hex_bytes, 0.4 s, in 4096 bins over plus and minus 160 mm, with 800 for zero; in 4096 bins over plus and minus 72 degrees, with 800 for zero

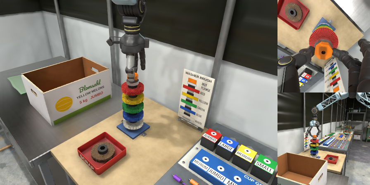R -23 367 762, 1 100 0, 16 0 99, 39, tips 0 -33 176, 30 96 176, 0 29 178, -30 95 177. Camera 664, 0 51 86, 100 0 0

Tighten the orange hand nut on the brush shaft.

7EF7F87F5804801C7CD80800800800800800800800800800800800800
